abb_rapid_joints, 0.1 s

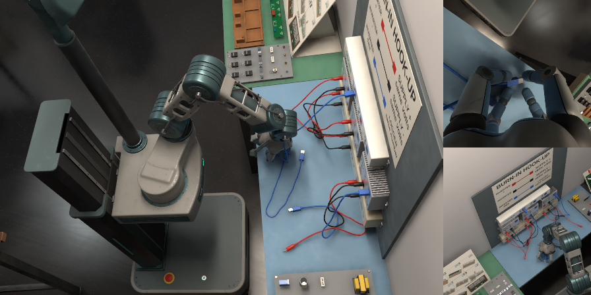R joints -72 87 28 115 -20 52 -85, 399 167 25, -23 28 -93, 13 96 25, 35, tips 0 -27 157, 27 0 157, 0 28 158, -26 0 157. Torso joints 528. Base. Camera 469 -579 1377, -15 48 -87, 99 3 -16
MoveAbsJ [-72.4,86.9,28.2,115.3,-20.0,51.9,-84.9], vmax, fine, tool0;
g_MoveTo 35.4;
Set_thumb [0.0,-26.7,157.2];
Set_index [27.1,0.0,157.5];
Set_middle [0.0,27.7,157.7];
Set_ring [-26.4,0.0,157.2];
Set_torso [528.3];
Set_base [0.0,0.0,0.0];

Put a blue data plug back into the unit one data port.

MoveAbsJ [-72.6,86.8,29.0,115.6,-19.2,50.8,-85.3], vmax, fine, tool0;
g_MoveTo 36.0;
Set_thumb [0.0,-27.4,157.5];
Set_index [26.3,0.0,157.4];
Set_middle [0.0,26.9,157.6];
Set_ring [-27.1,0.0,157.6];
